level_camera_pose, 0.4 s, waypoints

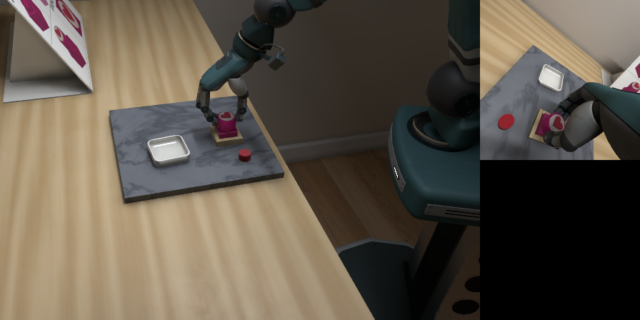R 3 561 814, 17 99 -1, -98 17 -3, 31, tips 17 23 125, 21 70 125, 4 69 125. Camera 628, 3 64 77, 100 -5 0
R501640454517599499402517497031t500500500i500500500m500500500

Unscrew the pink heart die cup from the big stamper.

R501641453490592539423517439017t498509498i500495499m500496499
